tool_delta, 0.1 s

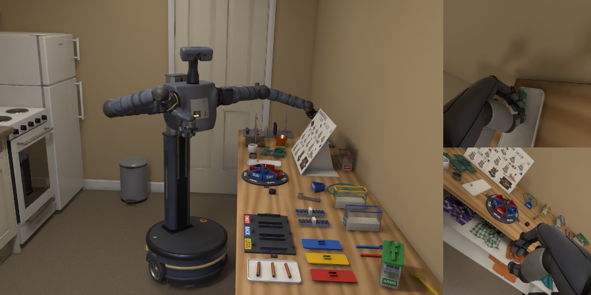R -142 511 1847, 6 100 2, 100 -6 2, 15, tips 15 32 124, 23 62 126, 7 62 125, -10 40 66, -22 39 59. L 677 724 2775, 3 100 2, -74 4 -67, 6, tips 15 -36 124, 24 -56 126, 7 -57 126, -10 -40 63, -21 -39 57. Base. Camera 744, 1 29 96, 100 -3 0

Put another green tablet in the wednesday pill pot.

R500500500500500500501i500500500m500500500r500500500l500500500 L500500500500500500494t500494498i499502499m500505498r500500498l500499498 B500500500
